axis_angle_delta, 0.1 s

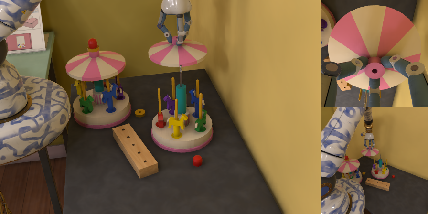R 573 187 253, 0 1 -100, 88 -47 0, 24, tips 0 -20 146, 17 10 147, -18 10 146. Base. Camera 339 -945 759, 12 83 -55, 98 -18 -4

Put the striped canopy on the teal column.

position: -0.4 -3.1 3.2; rotation: -0.15 -0.13 0.98 0.4; gripper: 0.9; thumb: 0.0 1.5 -0.7; index: -2.0 -1.2 -1.2; middle: 1.8 -0.9 -0.9
base: 0.0 0.0 0.0
